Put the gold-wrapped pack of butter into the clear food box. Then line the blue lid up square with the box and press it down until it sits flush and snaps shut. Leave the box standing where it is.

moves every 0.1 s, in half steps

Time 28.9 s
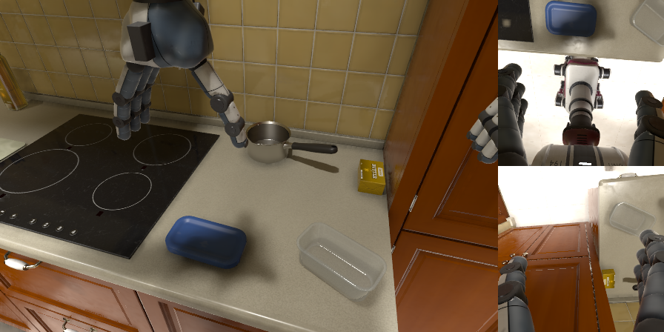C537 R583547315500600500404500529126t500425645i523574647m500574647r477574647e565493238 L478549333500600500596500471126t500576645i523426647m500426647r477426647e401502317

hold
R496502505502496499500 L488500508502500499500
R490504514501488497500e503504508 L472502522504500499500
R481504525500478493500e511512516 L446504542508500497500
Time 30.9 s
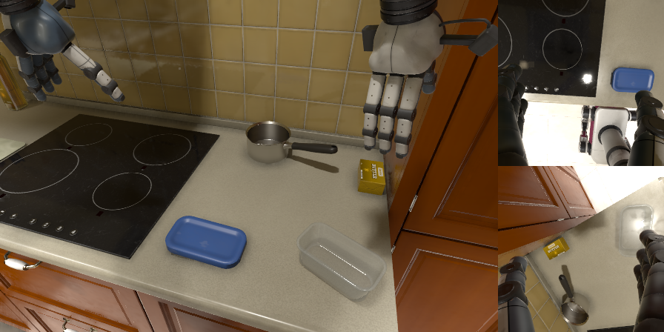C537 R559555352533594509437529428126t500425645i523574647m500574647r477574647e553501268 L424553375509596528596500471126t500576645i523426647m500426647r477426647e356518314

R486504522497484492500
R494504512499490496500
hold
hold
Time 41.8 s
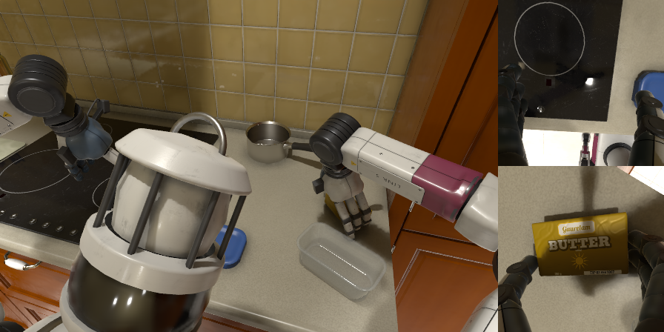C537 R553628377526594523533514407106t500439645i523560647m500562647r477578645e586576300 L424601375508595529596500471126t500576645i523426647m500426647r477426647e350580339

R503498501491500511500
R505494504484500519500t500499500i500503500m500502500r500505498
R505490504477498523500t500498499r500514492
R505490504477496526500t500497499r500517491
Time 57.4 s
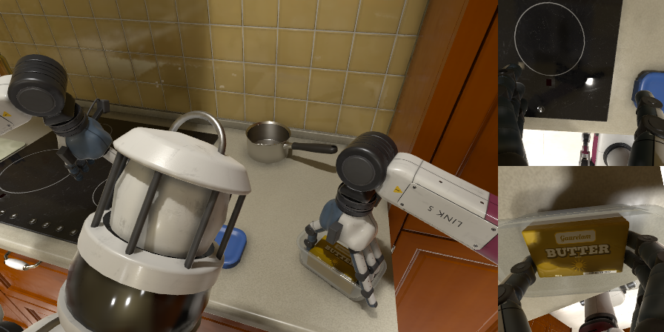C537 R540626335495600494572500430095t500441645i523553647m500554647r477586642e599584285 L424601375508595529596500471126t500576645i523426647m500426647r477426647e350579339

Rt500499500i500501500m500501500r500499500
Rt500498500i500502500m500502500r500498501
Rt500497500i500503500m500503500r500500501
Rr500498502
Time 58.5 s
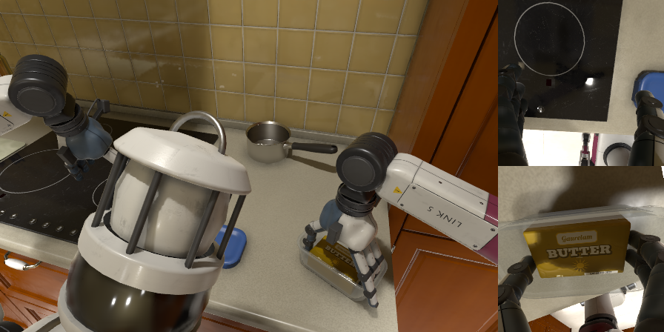C537 R540626335495600494572500430103t500438645i523558647m500559647r477588641e599584285 L424601375508595529596500471126t500576645i523426647m500426647r477426647e350580339

Rr500504498
hold
R500498500r500499500
R500484500r500497502
R500466500r500496502
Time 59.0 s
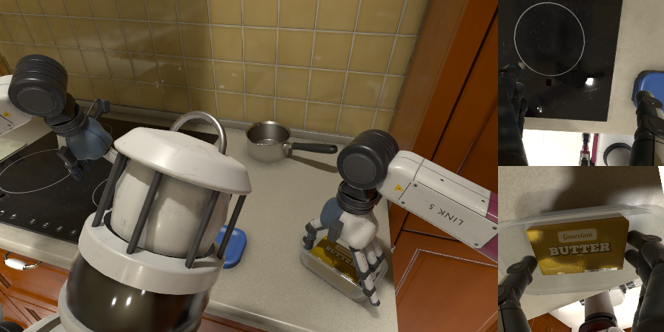C537 R540624335495600494572500430105t500438645i523559647m500560647r477587641e599583285 L424601375508595529596500471126t500576645i523426647m500426647r477426647e350580339

R500452500m500500499r500497501
R499444498t500495500i500505500m500504500r500505497e491482504
R500442500t500493500i500507500m500507500r500513491
R500442500t500494500r500513491
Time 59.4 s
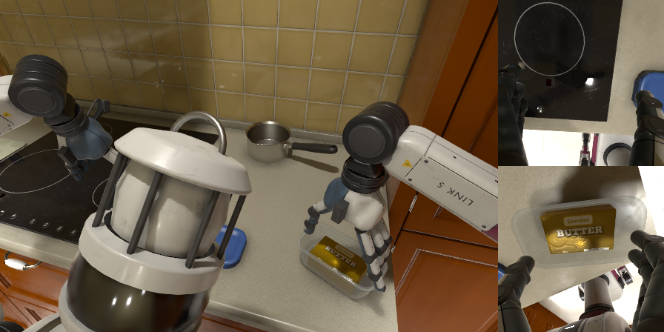C537 R540612335495600495572500430115t500433645i523565647m500565646r477589640e597579285 L424601375508595529596500471126t500576645i523426647m500426647r477426647e350580339

R500454500t500497500r500514489
R500468500
R498484501r500509492
Rr500506495
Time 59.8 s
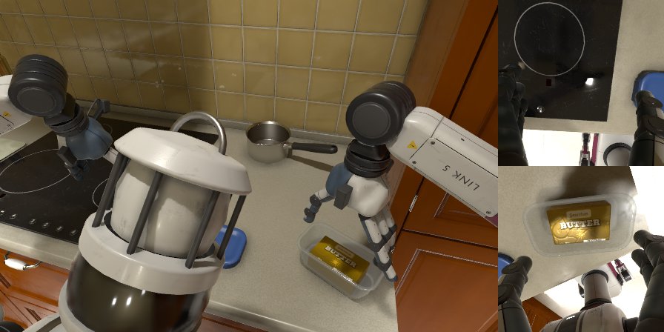C537 R539606335495600495572500430119t500431645i523567647m500567646r477596635e595576286 L424601375508595529596500471126t500576645i523426647m500426647r477426647e350580339

R500500500r500506495
Rr500506495
Rr500506494
Rr500504497
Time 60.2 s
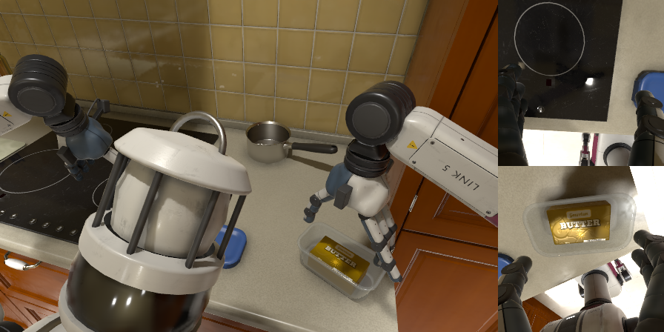C537 R539606335495600495572500430119t500431645i523567647m500567646r477601631e595576286 L424601375508595529596500471126t500576645i523426647m500426647r477426647e350580339

R491500501500504500500t500501500i500499500m500499500
R477502506500512500500r500503498
R457502512502520499500r500501499
R438502519502528499500
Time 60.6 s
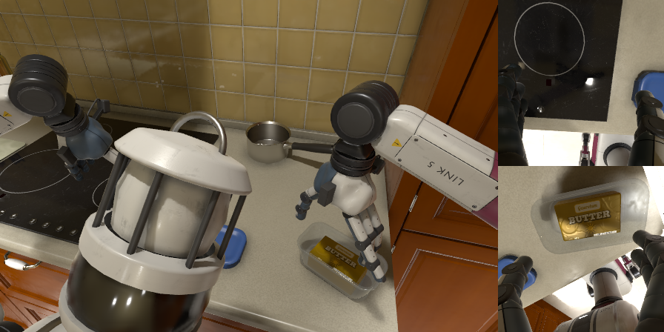C537 R533606337495600496564500423117t500432645i523566647m500566646r477603629e593574288 L424601375508595529596500471126t500576645i523426647m500426647r477426647e350580339

R425502522500534500500
R423502522500536500500r500501499
R423502522502538499500r500502498e451480546
R423502522502538499500e452494553
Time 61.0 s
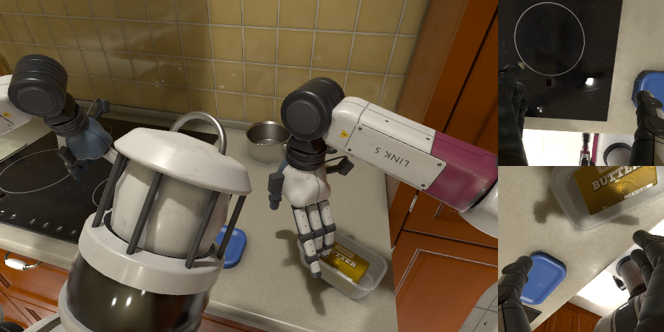C537 R516607342495600497540499408117t500432645i523566647m500566646r477601631e583568297 L424601375508595529596500471126t500576645i523426647m500426647r477426647e350580339

R422504525500536500500e448490548
R422504525500536500500e443486544
R423502522502536499500e441492545
R420502521501536502500e442496543
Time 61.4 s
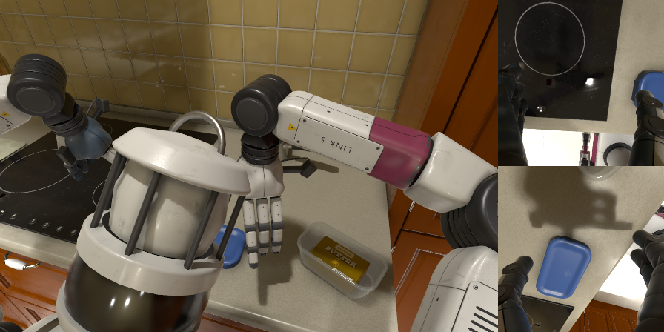C537 R499607347495600499514499401117t500432645i523566647m500566646r477601631e571566307 L424601375508595529596500471126t500576645i523426647m500426647r477426647e350579339

R422504525501536502500e439490535
R424502523501536502500e437496536
R422504520503538501500e437502536
R423512522501538502500e435502533
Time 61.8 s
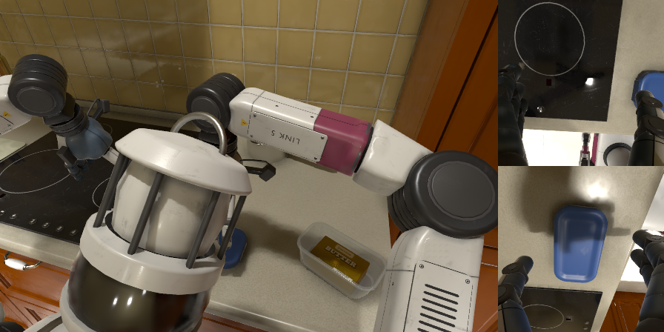C537 R483608352495600500486500401117t500432645i523566647m500566646r477601631e557565315 L424601375508595529596500471126t500576645i523426647m500426647r477426647e350580339

R432528521501532502500e445500523
R449552514501524502500e463512523
R470560509501514502500e487534526 L500500500
R488552504e498540526
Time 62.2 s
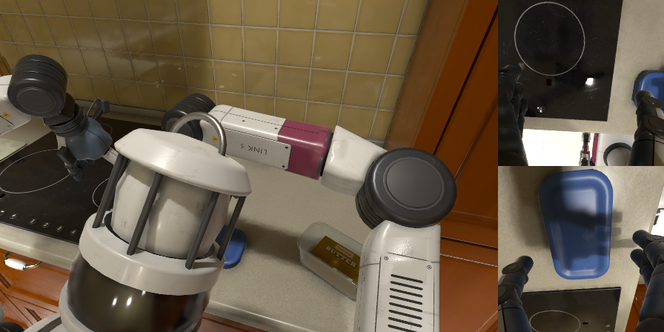C537 R473619355495600501471500404117t500432645i523566647m500566646r477601631e548568321 L424601375508595529596500471126t500576645i523426647m500426647r477426647e350580339

R498532504e505526514
R499510498
R501502497500500500500
R501502502
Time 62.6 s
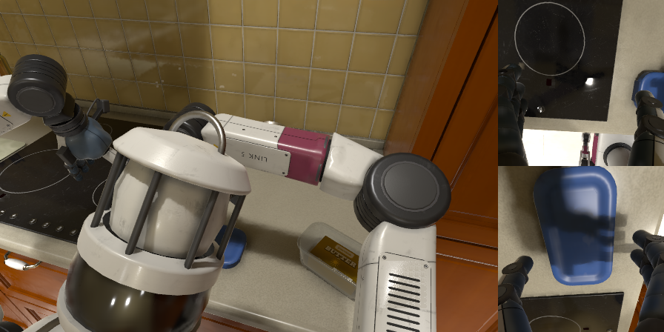C537 R473621355495600501471500404117t500432645i523566647m500566646r477601631e549571323 L424601375508595529596500471126t500576645i523426647m500426647r477426647e350579339

hold
R500506500t500502501i500499501m500498501r500502498
R500518500t500509502i500493502m500492502r500500499
R501530502t500503501i500498501m500497501r500502498
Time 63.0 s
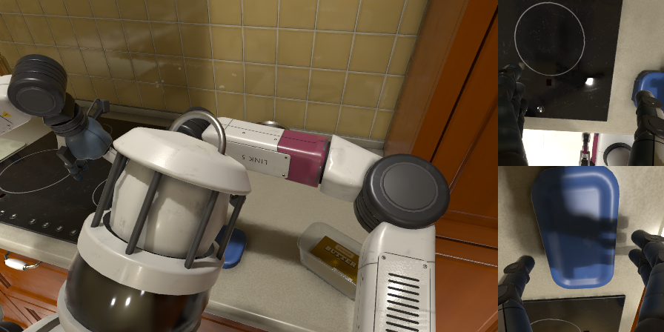C537 R473624355494600501471500404110t500436646i523563648m500563647r477599632e549572323 L424601375508595529596500471126t500576645i523426647m500426647r477426647e350579339

R501536502t500509501i500493501m500492501r500500499
R502534499t500516502i500488502m500488502r500499501
R502526499t500520502i500485502m500485502r500495504
R500518500t500496499i500504499m500503499r500505495
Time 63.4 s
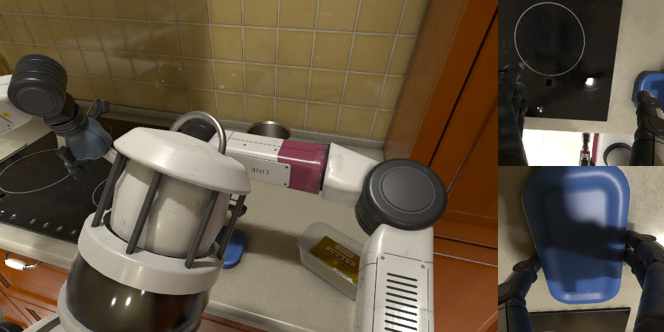C537 R473630355494600502471500404093t500445647i523555649m500556649r477596635e550575324 L424601375508595529596500471126t500576645i523426647m500426647r477426647e350580339

Rt500491497i500507497m500507498r500504496
Rt500490497i500508497m500508498r500507494
Rt500494498i500504498m500505498
Rt500509499i500494499m500493499
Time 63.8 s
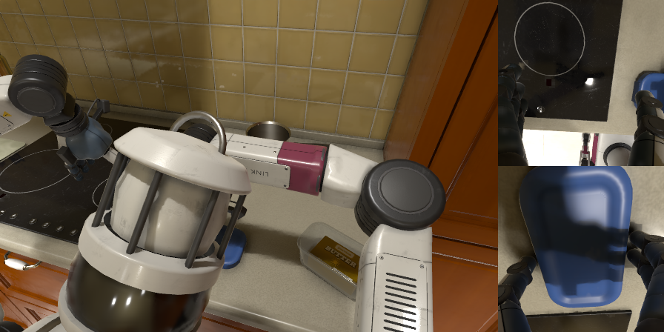C537 R473631355495600501471500404109t500436645i523563646m500563646r477602629e550576324 L424601375508595529596500471126t500576645i523426647m500426647r477426647e350580339

Ri500488500m500488500
Rt500513500i500487500m500487500
Rt500502501i500498501m500499501
Rt500511501i500494501m500493501r500497503
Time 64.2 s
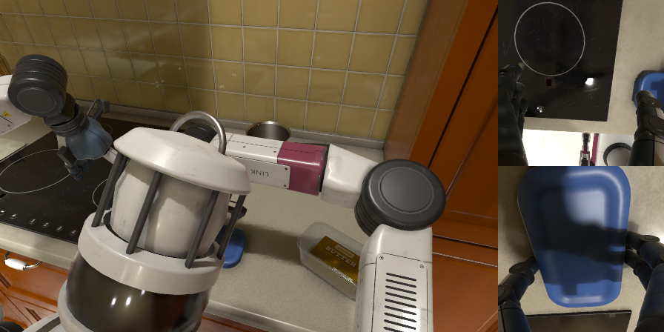C537 R473631355494600501471500404095t500442645i523555646m500555646r477603629e550575324 L424601375508595529596500471126t500576645i523426647m500426647r477426647e350580339

Rt500521501i500486502m500485502r500494505
Rt500526500i500482501m500481501r500494505
Rr500494505
Rt500527498i500480499m500479499r500494505
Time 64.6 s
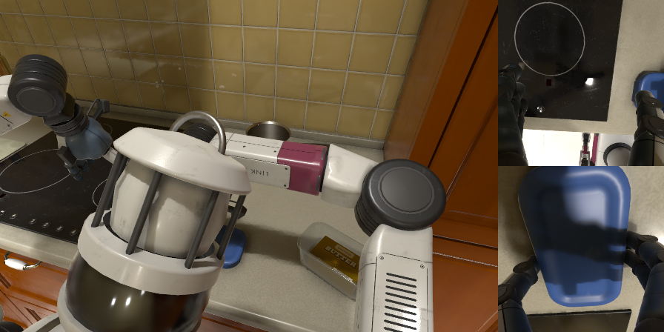C537 R473631355494600501471500404092t500445646i523554647m500554647r477596635e550575324 L424601375508595529596500471126t500576645i523426647m500426647r477426647e350580339

Rr500494505
Rr500494505
hold
hold
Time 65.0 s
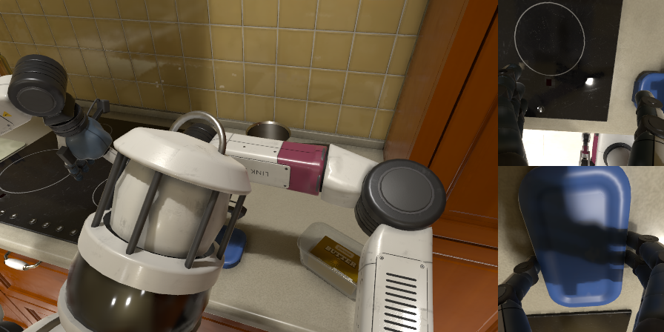C537 R473631355495600502471500404092t500445645i523554647m500554647r477589640e550575324 L424601375508595529596500471126t500576645i523426647m500426647r477426647e350580339

R500480500499500498500
R500456500499500496500
R502428499499500496500
R511412498498502494500
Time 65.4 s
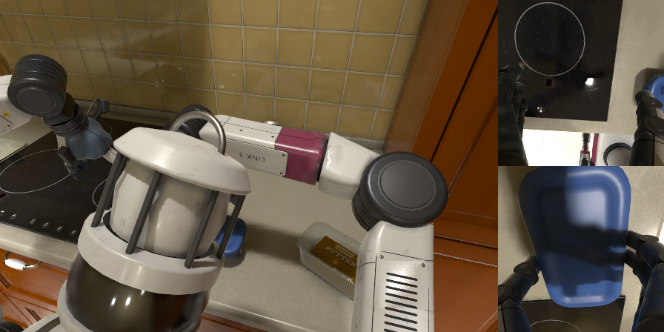C537 R474619355497600501470500404091t500445645i523554646m500554647r477588641e548571323 L424601375508595529596500471126t500576645i523426647m500426647r477426647e350580339

R540424492497508495500
R572448484497514495500
R596474480496518498500
R602492478494520499500e585510465
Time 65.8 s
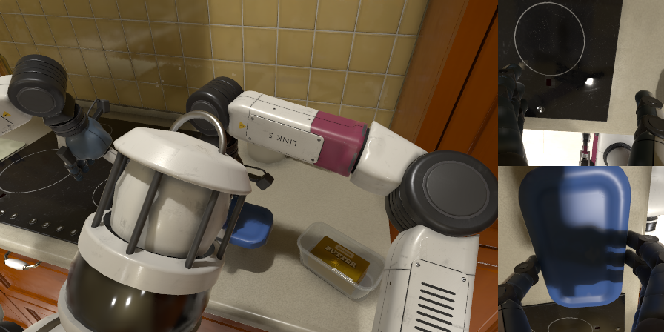C537 R489610352499600499460498408091t500445645i523554646m500554647r477588641e556566316 L424601375508595529596500471126t500576645i523426647m500426647r477426647e350580339

R603502477494520499500
R604504479496520501500
R604500479496520501500
R603500477494518499500
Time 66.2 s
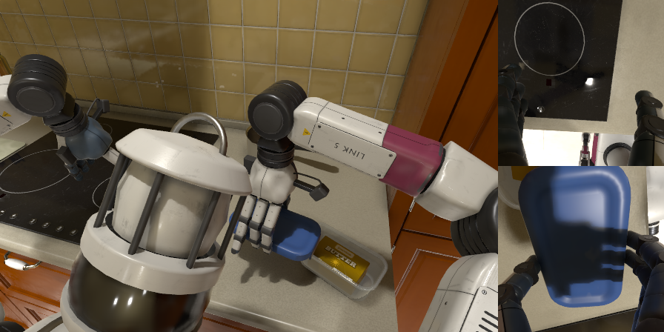C537 R512610347498600496447495415091t500445645i523554646m500554647r477588641e575569306 L424601375508595529596500471126t500576645i523426647m500426647r477426647e350580339

R604502479494518499500
R603502480496520498500
R595502478496518498500e555524450
R582502482496516498500
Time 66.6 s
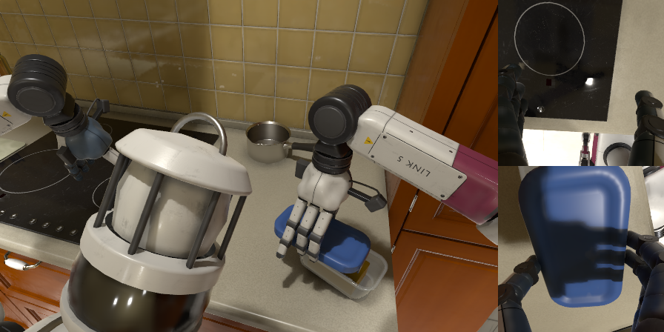C537 R533610342497600494437493423091t500445645i523554646m500554647r477588641e588573294 L424601375508595529596500471126t500576645i523426647m500426647r477426647e350580339

R562502488496512498500
R541500493496508498500
R519500496
R506500498
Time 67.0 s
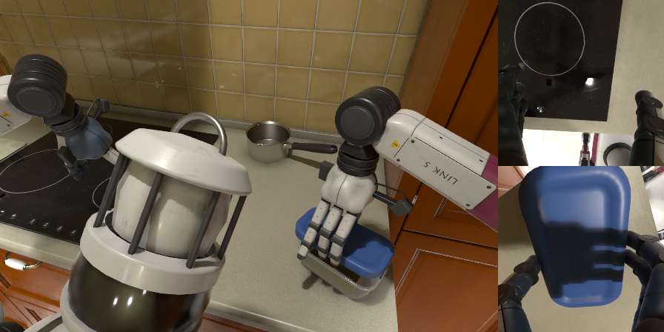C537 R540611341498600492433492426091t500445645i523554646m500554647r477588641e593576289 L424601375508595529596500471126t500576645i523426647m500426647r477426647e350580339

hold
hold
R498512501502502499500
R501526502502504499500
R503528501500504500500
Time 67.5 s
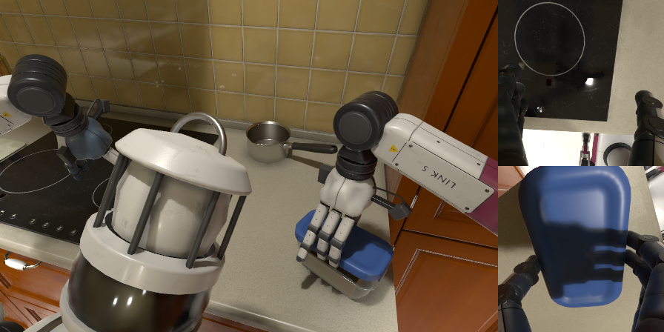C537 R540613341498600492432493427091t500445645i523554646m500554647r477588641e593576289 L424601375508595529596500471126t500576645i523426647m500426647r477426647e350580339

R503522501
R502514499
R503510498
R504506495
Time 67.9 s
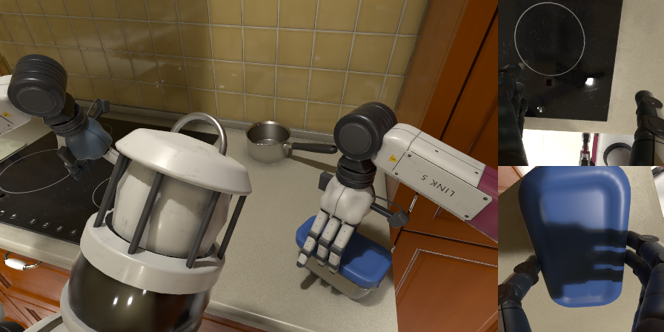C537 R541617340498600492431493428092t500445645i523554646m500554647r477588641e595578288 L424601375508595529596500471126t500576645i523426647m500426647r477426647e350580339

R503502493
R499500491
R494500492502500499500
R495502493505500497500
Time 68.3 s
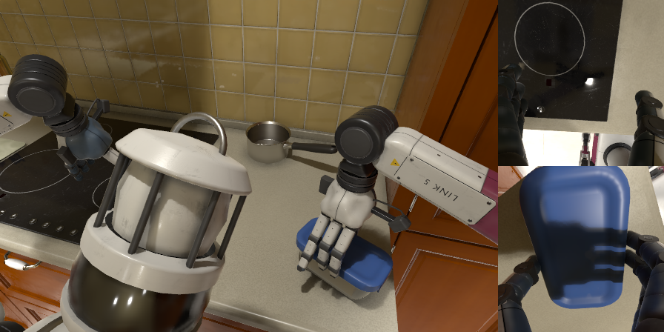C537 R541617339498600493431494428091t500445645i523554646m500554647r477588641e595578287 L424601375508595529596500471126t500576645i523426647m500426647r477426647e350580339

R497504495508500497500
R498506497511500498500
R501506497509500499500
R499504498
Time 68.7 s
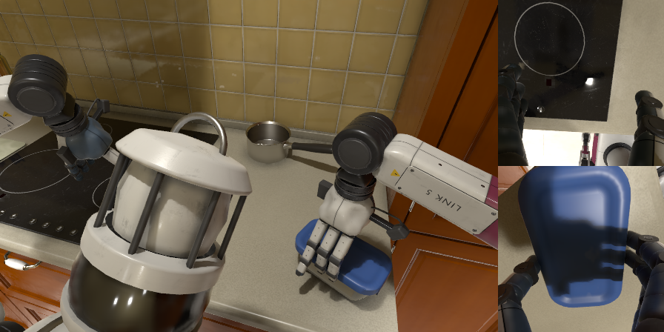C537 R540618338500600499431500428092t500445645i523554646m500554647r477588641e596578285 L424601375508595529596500471126t500576645i523426647m500426647r477426647e350580339

R499502498503500501500
hold
hold
R500504500
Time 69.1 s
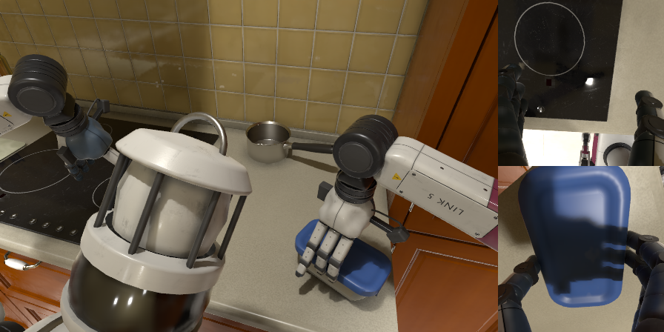C537 R540619338500600501431501428092t500445645i523554646m500554647r477588641e597578285 L424601375508595529596500471126t500576645i523426647m500426647r477426647e350580339

R500508500
R500510500
R500514500
R501518502
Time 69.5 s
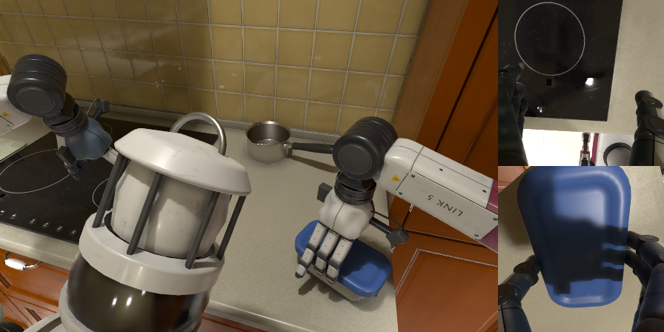C537 R540620338500600501431501428091t500445645i523553646m500554646r477588641e597579285 L424601375508595529596500471126t500576645i523426647m500426647r477426647e350580339

R501518502
R501518502t500525499i500481501m500480501r500501499
hold
hold
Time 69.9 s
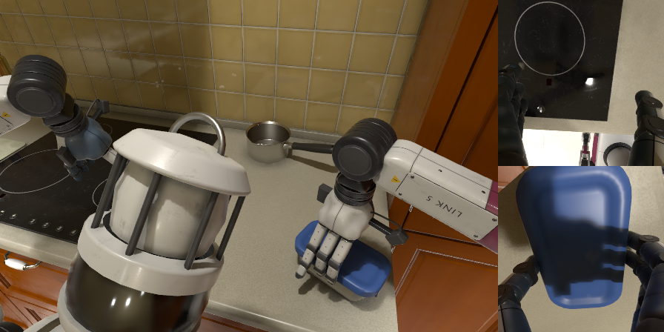C537 R540620338500600500431500428092t500445645i523554646m500554646r477586642e597579285 L424601375508595529596500471126t500576645i523426647m500426647r477426647e350580339

Rt500524500i500482501m500481501
R500514500
R500506500
R500500500t500519500i500486501m500485501r500503498
R500500500t500506501i500495501m500495501r500501499
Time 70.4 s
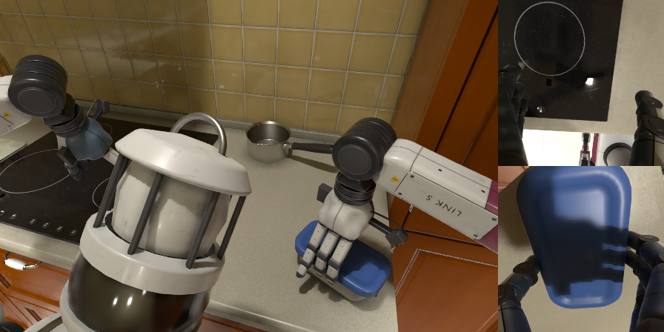C537 R540620338500600500431500428092t500445645i523554646m500554646r477584643e597579285 L424601375508595529596500471126t500576645i523426647m500426647r477426647e350580339

R500500500t500499500i500501500m500501500r500501500
Rt500498500i500502500m500502500
Rt500497500i500503500m500503500
Rt500496500i500504500m500504500
